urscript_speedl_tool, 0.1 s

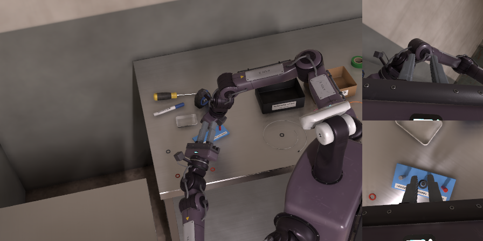R -23 1532 1389, -28 93 24, 65 0 76, 17. L -18 1293 1177, 30 -39 87, 74 -48 -47, 28. Camera 1588, -6 73 68, 100 9 0

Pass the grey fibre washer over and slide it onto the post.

speedl(in_tool([-0.011, -0.001, 0.030, 0.00, 0.00, 0.00]), a=5) # right
rq_move(224) # right
speedl(in_tool([0.000, 0.000, 0.000, 0.00, 0.00, 0.00]), a=5) # left
rq_move(191) # left
